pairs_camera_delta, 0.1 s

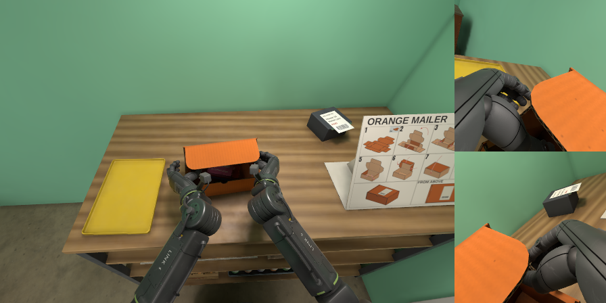R 91 14 650, -47 -36 80, 86 -38 33, 1, tips 13 32 104, 17 47 105, 3 46 106, -11 48 102, -23 43 91. L -118 44 627, 19 -45 87, 98 15 -13, 58, tips 12 -4 105, 17 -74 105, 4 -75 105, -10 -75 102, -23 -74 92. Base. Head -3 49. Camera 630, 0 -65 -76

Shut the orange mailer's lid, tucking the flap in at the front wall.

R: position x=+0 y=+0 z=+0 rotation rx=+0.0 ry=+0.0 rz=-0.1 grip=-1 thumb thumb_x=+0 thumb_y=+3 thumb_z=-1 index index_x=+0 index_y=-3 index_z=-1 middle middle_x=+0 middle_y=-1 middle_z=-1 ring ring_x=+0 ring_y=+1 ring_z=+0 little little_x=+0 little_y=+0 little_z=+0 | L: position x=-3 y=+20 z=-18 rotation rx=-0.6 ry=+0.9 rz=+1.9 grip=+1 thumb thumb_x=+0 thumb_y=+0 thumb_z=+0 index index_x=+0 index_y=-1 index_z=+0 middle middle_x=+0 middle_y=+0 middle_z=+0 ring ring_x=+0 ring_y=+0 ring_z=+0 little little_x=+0 little_y=-2 little_z=-1 | base forward=+0 left=+0 turn_left=+0.0
